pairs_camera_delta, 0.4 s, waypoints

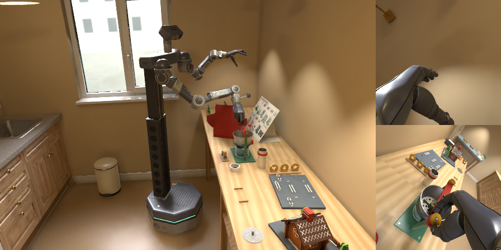R 383 -22 1966, 4 93 37, 14 36 -92, 26, tips 13 26 124, 24 66 125, 6 66 125, -10 42 56, -22 42 51. L 453 -555 2294, 79 59 19, -61 72 32, 96, tips 15 12 123, 21 -106 124, 4 -106 125, -13 -107 122, -28 -104 102. Base. Camera 942, -4 -93 -37

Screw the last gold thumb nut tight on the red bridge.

R: position x=-1 y=+0 z=+0 rotation rx=-2.1 ry=-45.1 rz=-17.6 grip=+11 thumb thumb_x=+1 thumb_y=-5 thumb_z=+0 index index_x=+0 index_y=+5 index_z=+0 middle middle_x=+0 middle_y=+5 middle_z=+0 ring ring_x=+0 ring_y=-2 ring_z=+6 little little_x=+0 little_y=-2 little_z=+4 | L: position x=+0 y=+0 z=-1 rotation rx=+0.1 ry=+0.0 rz=+0.0 | base forward=+0 left=+0 turn_left=+0.0
